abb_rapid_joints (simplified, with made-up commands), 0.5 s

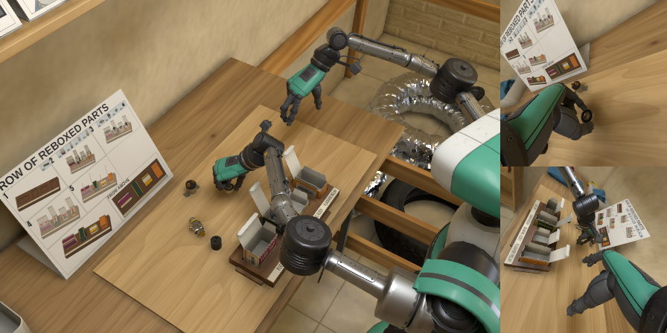R joints 112 47 -85 73 117 -77 -39, 599 -197 1052, -1 0 -100, 39 92 -1, 94, tips 15 -8 124, 24 102 126, 7 101 125, -10 40 66, -21 39 60. L joints 106 9 -102 61 61 -75 83, 694 39 908, 4 0 -100, -91 -42 -3, 15, tips 15 -24 125, 15 -65 126, 6 -44 70, -10 -40 62, -21 -40 56. Torso joints 199. Base. Camera 119 802 2009, 37 -57 -73, -83 -55 0
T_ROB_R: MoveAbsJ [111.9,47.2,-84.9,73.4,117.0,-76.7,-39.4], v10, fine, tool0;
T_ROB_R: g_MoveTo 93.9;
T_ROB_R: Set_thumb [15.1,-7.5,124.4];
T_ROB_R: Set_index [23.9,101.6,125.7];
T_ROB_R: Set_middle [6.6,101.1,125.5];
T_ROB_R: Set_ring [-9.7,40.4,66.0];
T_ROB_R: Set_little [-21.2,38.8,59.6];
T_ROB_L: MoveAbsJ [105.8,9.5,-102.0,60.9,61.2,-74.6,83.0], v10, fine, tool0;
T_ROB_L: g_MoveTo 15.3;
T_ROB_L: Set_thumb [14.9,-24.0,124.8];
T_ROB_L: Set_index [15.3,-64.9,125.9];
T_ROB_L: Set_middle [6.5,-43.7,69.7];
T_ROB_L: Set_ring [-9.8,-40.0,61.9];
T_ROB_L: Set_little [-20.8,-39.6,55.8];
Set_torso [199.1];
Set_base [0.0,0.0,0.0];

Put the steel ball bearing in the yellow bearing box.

T_ROB_R: MoveAbsJ [111.9,47.3,-84.9,73.5,117.0,-76.6,-39.3], v10, fine, tool0;
T_ROB_R: Set_thumb [15.2,-6.9,124.6];
T_ROB_R: Set_index [23.9,101.6,125.8];
T_ROB_R: Set_middle [6.6,101.0,125.5];
T_ROB_R: Set_ring [-9.8,40.4,66.2];
T_ROB_R: Set_little [-21.0,38.8,59.6];
T_ROB_L: MoveAbsJ [107.5,9.7,-100.4,61.2,62.0,-76.6,81.5], v50, fine, tool0;
T_ROB_L: g_MoveTo 0.8;
T_ROB_L: Set_thumb [15.5,-33.6,122.9];
T_ROB_L: Set_index [16.4,-56.5,123.8];
T_ROB_L: Set_middle [6.5,-43.7,66.2];
T_ROB_L: Set_ring [-9.8,-41.0,59.4];
T_ROB_L: Set_little [-20.8,-40.8,53.4];
Set_base [-0.2,-0.1,0.0];
